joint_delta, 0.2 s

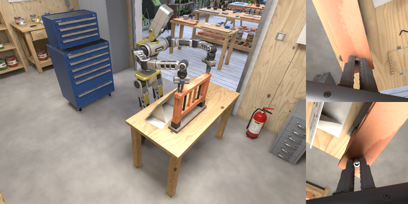R joints 98 35 -87 56 -89 100 -113, 573 -293 1102, 0 -1 -100, 72 70 -1, 11. L joints 97 16 -85 54 -89 100 99, 575 127 1102, 1 1 -100, -87 49 -1, 10. Torso joints 469. Base. Camera 1201 -1310 1860, -53 60 -59, 74 67 2

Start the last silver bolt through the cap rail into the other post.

R495499501496499498776489 L498495500491497500231490 B500500500
